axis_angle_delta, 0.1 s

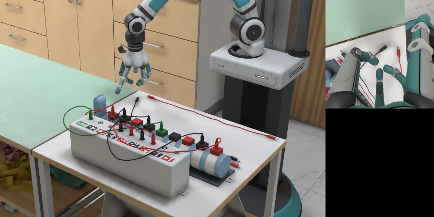R 442 -279 84, 0 0 -100, -36 93 0, 18, tips 0 -17 133, 107 -35 135, 10 13 132, -10 13 133, -113 -37 129. Base. Camera 1972 957 1006, -72 -52 -46, -59 81 1

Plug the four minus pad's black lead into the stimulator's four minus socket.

position: 0.3 0.2 -0.9; gripper: 1.8; thumb: 0.0 0.1 0.0; index: 0.3 -0.1 -0.3; middle: 0.0 0.0 0.1; ring: 0.0 0.0 0.0; little: 0.0 0.0 0.0
